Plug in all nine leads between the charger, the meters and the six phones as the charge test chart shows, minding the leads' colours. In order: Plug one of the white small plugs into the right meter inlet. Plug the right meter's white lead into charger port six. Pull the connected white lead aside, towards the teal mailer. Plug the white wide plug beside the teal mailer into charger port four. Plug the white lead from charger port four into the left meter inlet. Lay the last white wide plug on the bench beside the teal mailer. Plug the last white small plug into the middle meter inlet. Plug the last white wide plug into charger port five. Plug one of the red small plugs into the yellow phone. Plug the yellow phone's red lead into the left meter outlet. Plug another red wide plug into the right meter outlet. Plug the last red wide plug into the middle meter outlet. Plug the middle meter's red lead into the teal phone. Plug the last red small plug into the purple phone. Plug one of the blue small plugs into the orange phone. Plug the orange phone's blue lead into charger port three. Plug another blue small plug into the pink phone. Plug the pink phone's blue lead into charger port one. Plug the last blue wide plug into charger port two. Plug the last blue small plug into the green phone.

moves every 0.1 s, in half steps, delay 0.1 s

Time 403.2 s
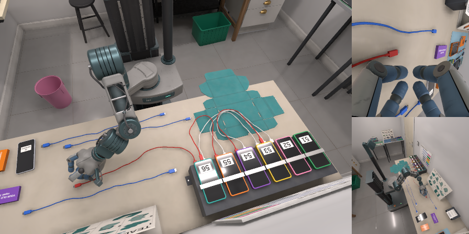C560 R405693294428564475433446551020t500481657i519500658m500520658r481500658e449607358

hold
R504514488500502500500t500501500i499500499m500499499r501500499
R505528476500504500500t500505498i490500496m500491496r509500496
R507540468500506500500t500503500i497500500m500497500r502500500
R505542469500506500500t500507497i489500495m500489495r511500495
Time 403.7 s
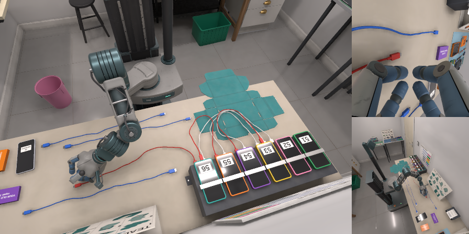C560 R405697291427564476435446553013t500483656i515500656m500516656r485500656e452611352

R500538478t500499501i503500502m500502502r498500502
R498530486t500505497i492500496m500493496r508500496
R498522495t500497502i505500503m500504503r496500503
R499514497i504500502m500503502r496500502
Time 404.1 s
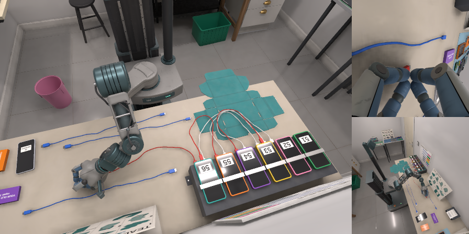C560 R405705286427564478436446554007t500487655i512500655m500512655r488500655e453616346

R500508500
R500504500
R500502500
hold
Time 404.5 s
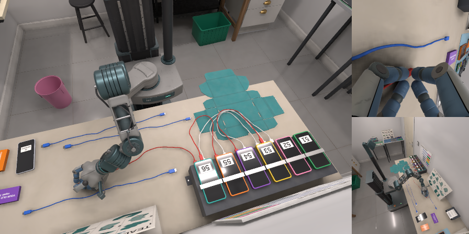C560 R405706286427564478436446554013t500484657i516500657m500516657r484500657e453616346

Rt500505500i495500500m500495500r505500500
hold
Rt500505500i495500500m500495500r505500500
Rt500505500i495500500m500495500r505500500
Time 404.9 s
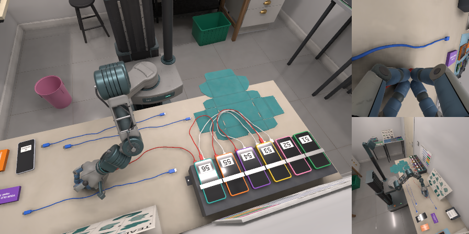C560 R405706286427564478436446554006t500488658i513500658m500512658r487500658e453616346

Rt500506500i494500500m500494500r506500500
Rt500506499i493500499m500494499r506500499
Rt500508496i489500494m500489494r511500494
Rt500520488i471500482m500472482r528500482
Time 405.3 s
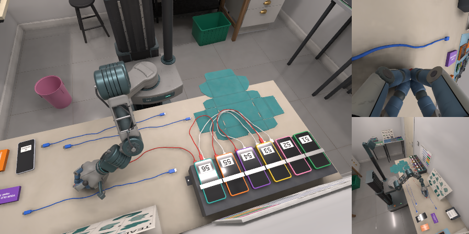C560 R405706286427564478436446554002t500490659i511500659m500511659r489500659e453616346

Rt500529480i459500467m500459467r541500468
Rt500531477i456500462m500457463r543500463
Rt500530478i457500463
Rr542500464
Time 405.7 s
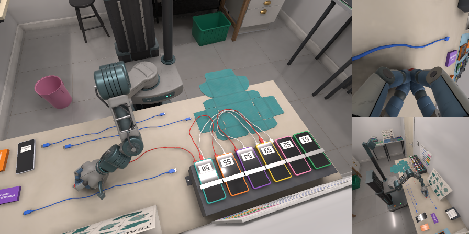C560 R405706286427564478436446554000t500492658i509500658m500508658r491500658e453616346

hold
Rt500525483i463500471m500464472r537500472
Rt500520488i470500479m500471480r529500480
Rt500515491i477500485m500477486r523500486
hold
Rt500516491i476500485
Rt500518489i474500483m500474483r526500483
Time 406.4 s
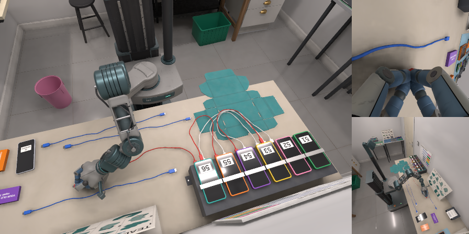C560 R405706286427564478436446554000t500492658i510500658m500509658r490500658e453616346

Rt500521487i470500479m500470479r530500479
Rt500523485i466500475m500467475r534500475
hold
Rt500524485i465500475m500466475
Rt500524484i465500474m500466474r535500474
Ri464500473m500465474
Rt500525483i464500472m500464472r536500472
Rt500526483i463500471r537500472
Rt500526482i462500470m500463470r538500470
Rt500527482m500462470
Rt500527481i461500468m500461469r539500469
Ri460500468m500461468r539500468
Rt500528480i459500466m500460467r540500467
Rm500460466r541500466
Rt500529479i458500465m500459465r541500465
Ri458500464r542500465
Rt500530478i457500463m500458463r542500463
hold
R500498500
R500492500m500458464r542500464
R500486500
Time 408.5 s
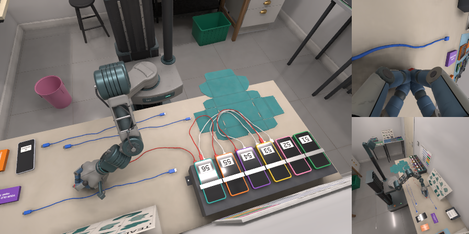C560 R405706286427564478436446554000t500492658i509500658m500508658r491500658e453616346

R503478504
R506474510500502500500
R511468514
R510468516
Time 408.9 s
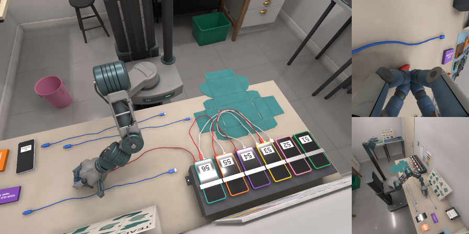C560 R406700288427564478436446554000t500492658i509500658m500508658r491500658e453613349

R505478512
Rt500529478i458500463m500459464
Rt500524483i464500471m500465472r536500472
Rt500519488i471500480m500472480r528500480
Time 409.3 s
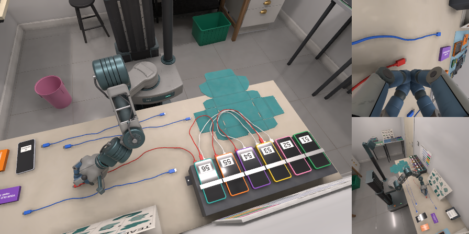C560 R407698289427564478436446555000t500492658i509500658m500509658r491500658e453611351

Rt500513492i480500487m500481487r519500487
Rt500510493i483500488m500483488r517500488
Rt500502496i493500493m500494493r507500493
Rt500493499i505500498m500506498r495500498
Rt500490500i509500500m500510500r491500500
hold
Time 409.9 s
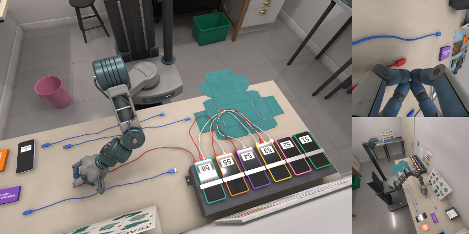C560 R407698289427564478436446555009t500485656i514500657m500514656r486500656e453611351

Rm500505501
R498508495t500499501i502500501r499500501
R493520487500504500500t500501500i499500500
R488530483500506500500m500499500
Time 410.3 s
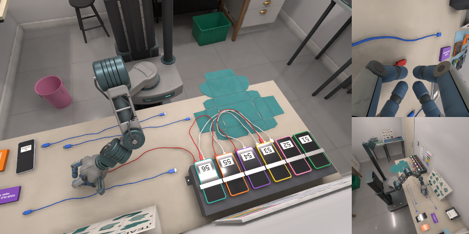C560 R406700288427564479437446555019t500481657i519500658m500519657r481500658e453612349

R489530486r501500500e498528477
R491526491t500501501e496522485
R493518496i499500500r501500500e496518489
R499512497500500500500t500501500m500499500
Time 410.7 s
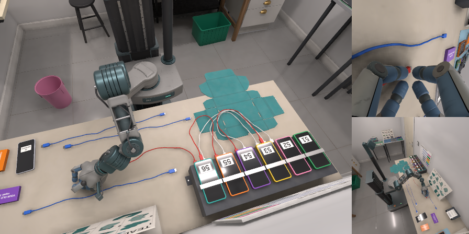C560 R404705286426564480438446556017t500482658i518500658m500518657r482500658e453617345

R500508500t500501500i499500500r501500500
R500504500i499500500r501500500
Rt500501500
R500502500
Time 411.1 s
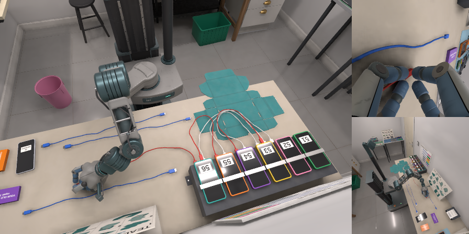C560 R404706286426564480438446556015t500483658i517500658m500517657r483500658e453618345

hold
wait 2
Rt500505500i495500500m500496501r506500500
hold
Rt500505500i495500500m500495500r506500500
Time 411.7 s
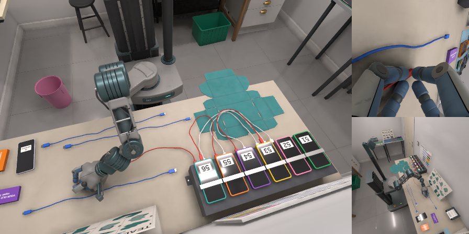C560 R405706286426564480438446556011t500486658i515500658m500516658r485500658e453618345

Rt500506500i494500500m500494500r506500500
Rt500506500i494500500m500494500r506500500
Rt500506499i493500499m500494499r506500499
Rt500509495i489500494m500489494r511500494
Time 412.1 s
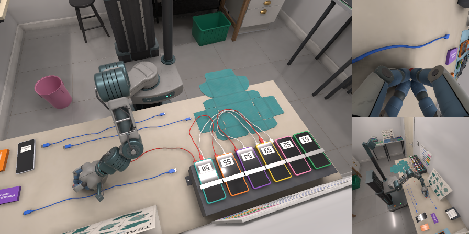C560 R405706286426564480438446556004t500489659i511500659m500512659r489500660e453618345

Rt500520488i472500482m500472482r528500482
Rt500529480i459500468m500460469r540500468
Rt500531477i456500462m500457463r544500462
Ri457500463m500458464
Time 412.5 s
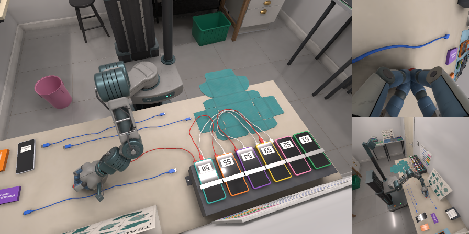C560 R405706286426564480438446556000t500491658i509500658m500509658r491500659e453618345

hold
hold
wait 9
R500498500
R500496500
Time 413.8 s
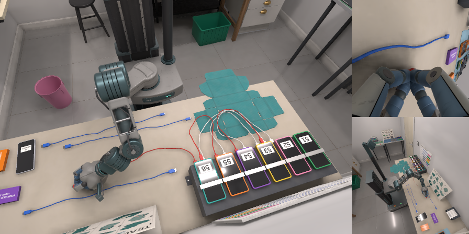C560 R405706286426564480438446556000t500491658i509500658m500509658r491500659e453618345

R499492502
R499488502
R503480504
R507472508
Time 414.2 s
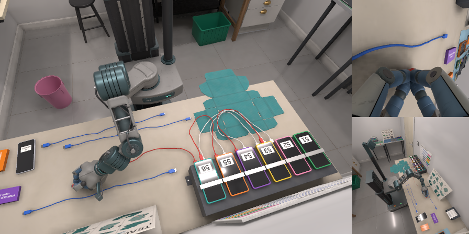C560 R405704286426564480438446556000t500491658i509500658m500509658r491500659e453616346

R509466513
R510468516
R506480510
R503492504
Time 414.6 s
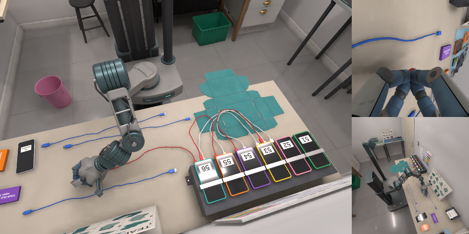C560 R406698289426564480438446556000t500491658i509500658m500509658r491500659e453612350

hold
hold
R504496502500492500500
R508492502500484500500
R512486504500476500500
